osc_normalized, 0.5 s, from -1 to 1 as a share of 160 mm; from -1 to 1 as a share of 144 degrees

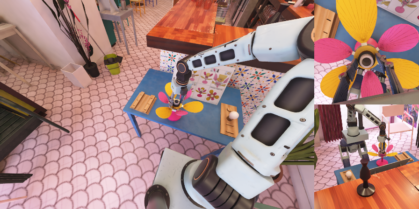R 414 187 166, 0 0 -100, 62 -78 0, 61. Base. Camera -13 161 731, 53 20 -83, 36 -93 0

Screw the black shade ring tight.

[0.000, 0.000, 0.000, 0.000, 0.000, 0.002, 0.35, 0.000, 0.000, 0.000]
